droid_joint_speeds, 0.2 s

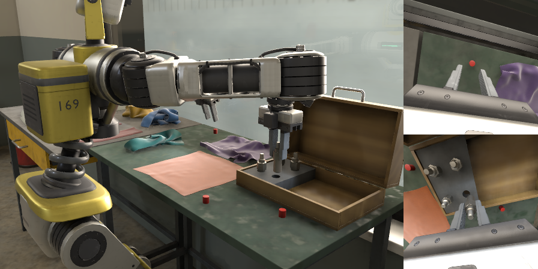R joints 99 60 -104 111 -88 83 -128, 410 -263 872, 0 0 -100, -3 -100 0, 23. L joints 81 35 -85 57 76 -69 23, 640 290 832, 31 1 -95, 0 -100 -1, 40. Torso joints 341. Base. Camera -343 -896 1207, 59 76 -28, 78 -62 -1

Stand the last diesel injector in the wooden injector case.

[-0.07, -0.20, -0.05, -0.15, -0.02, -0.10, -0.01, 1.00, 0.00, 0.00, 0.00, 0.00, 0.00, 0.00, 0.00, 0.64, -0.001, 0.000, 0.000, 0.00]
